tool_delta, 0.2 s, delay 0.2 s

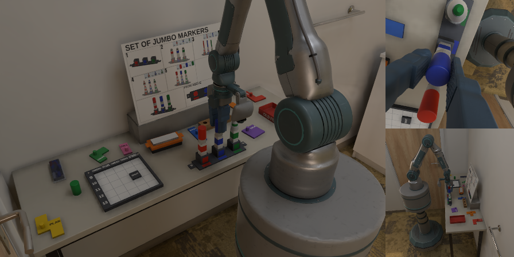R 85 657 948, -1 100 -2, 53 -1 -85, 27. Base. Camera 784, -1 57 82, 100 2 0

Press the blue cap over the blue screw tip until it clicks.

R500501509499500500489 B500500500
